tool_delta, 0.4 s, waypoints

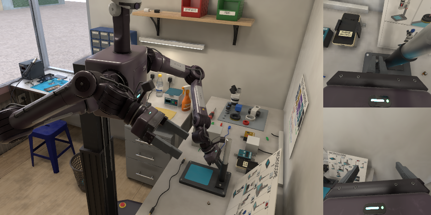R 60 377 531, 85 42 -30, -24 -19 -95, 110. L 338 849 978, 60 74 -29, -40 -4 -92, 8. Base. Camera 904, 1 46 89, 100 -3 0

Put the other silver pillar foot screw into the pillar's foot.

R500500500500500500500 L495500505500500501492 B500500500
